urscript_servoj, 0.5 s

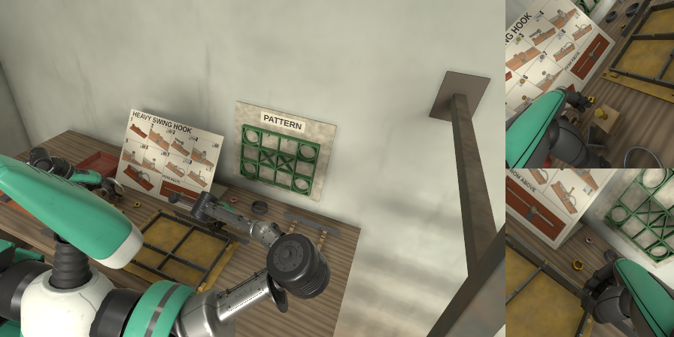R joints -6 129 40 133 81 -58 82, 506 -160 89, 3 4 -100, 100 -8 3, 0, tips 15 41 123, 22 56 125, 3 54 124, -10 42 56, -21 38 54. L joints 137 86 -100 125 100 -66 4, 485 249 102, 0 -2 -100, -80 59 -1, 89, tips 15 5 125, 23 -99 125, 6 -98 125, -10 -40 66, -22 -39 59. Torso joints 100. Base. Camera -197 -429 851, 80 18 -57, 26 -96 6
servoj([-0.1130, 2.2538, 0.6933, 2.3144, 1.4147, -1.0148, 1.4348]) # right
rq_move(255) # right
set_thumb([0.015, 0.041, 0.123]) # right
set_index([0.022, 0.056, 0.125]) # right
set_middle([0.003, 0.054, 0.124]) # right
set_ring([-0.010, 0.042, 0.056]) # right
set_little([-0.021, 0.038, 0.054]) # right
servoj([2.3895, 1.5093, -1.7389, 2.1888, 1.7479, -1.1468, 0.0722]) # left
rq_move(20) # left
set_thumb([0.015, 0.005, 0.125]) # left
set_index([0.023, -0.099, 0.125]) # left
set_middle([0.006, -0.098, 0.125]) # left
set_ring([-0.010, -0.040, 0.066]) # left
set_little([-0.022, -0.039, 0.059]) # left
set_torso([0.100])
set_base([0.000, 0.000, 0.0000])

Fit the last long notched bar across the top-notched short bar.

servoj([-0.2665, 2.4090, 0.8857, 2.3443, 1.3656, -1.0513, 1.6731]) # right
set_thumb([0.018, 0.071, 0.109]) # right
set_index([0.021, 0.040, 0.118]) # right
set_middle([0.005, 0.039, 0.116]) # right
set_little([-0.020, 0.039, 0.054]) # right
servoj([2.3044, 1.5295, -1.7438, 1.7449, 2.0359, -1.2829, -0.6998]) # left
set_little([-0.021, -0.039, 0.059]) # left
set_base([0.000, 0.000, 0.0001])
